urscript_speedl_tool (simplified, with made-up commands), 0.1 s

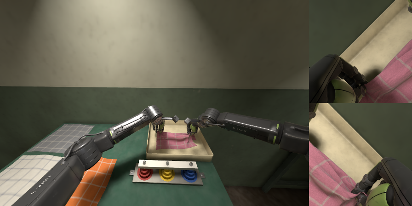R 219 453 492, -2 100 1, -17 -1 99, 0, tips 10 43 120, 21 47 125, 4 58 123, -12 49 122, -28 49 109. L 38 448 502, 1 100 0, -23 0 -97, 0, tips 16 -50 120, 23 -58 127, 4 -53 125, -12 -48 122, -28 -50 109. Base. Camera 1306, 0 44 90, 100 0 0

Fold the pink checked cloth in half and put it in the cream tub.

right: speedl(in_tool([-0.008, 0.061, 0.027, 0.00, 0.00, 0.00]), a=5)
right: rq_move(255)
right: set_thumb([0.000, 0.000, 0.000])
right: set_index([0.000, 0.000, 0.000])
right: set_middle([0.000, 0.000, 0.000])
right: set_ring([0.000, 0.000, 0.000])
right: set_little([0.000, 0.000, 0.000])
left: speedl(in_tool([-0.016, -0.063, 0.037, 0.00, 0.00, 0.00]), a=5)
left: rq_move(255)
left: set_thumb([0.000, 0.000, 0.000])
left: set_index([0.000, 0.000, 0.000])
left: set_middle([0.000, 0.000, 0.000])
left: set_ring([0.000, 0.000, 0.000])
left: set_little([0.000, 0.000, 0.000])
set_base([0.000, 0.000, 0.00])
